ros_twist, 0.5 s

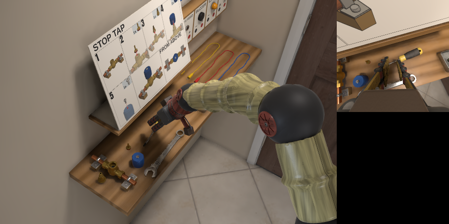R 525 -385 81, 47 -22 -85, -45 -89 -1, 24. Camera 206 371 1040, 23 -63 -74, -93 -37 3

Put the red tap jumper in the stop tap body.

twist: {linear: {x: 0.085, y: 0.164, z: -0.012}, angular: {x: -0.08, y: -0.13, z: 0.41}}
gripper: {position: 0.024}
